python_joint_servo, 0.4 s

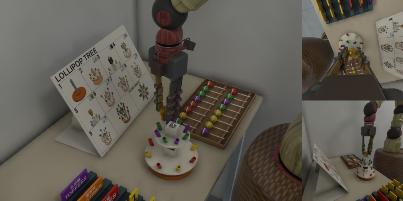R joints -19 -13 34 115 -1 43 -68, 402 126 221, 2 -1 -100, 100 -5 2, 32. Torso joints 244. Base. Camera -51 712 788, 53 -61 -59, -76 -65 0
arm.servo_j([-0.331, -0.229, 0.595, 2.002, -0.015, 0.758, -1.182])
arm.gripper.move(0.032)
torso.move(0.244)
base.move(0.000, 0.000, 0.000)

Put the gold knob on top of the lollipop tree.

arm.servo_j([-0.353, -0.242, 0.602, 2.025, 0.006, 0.747, -1.222])
arm.gripper.move(0.023)
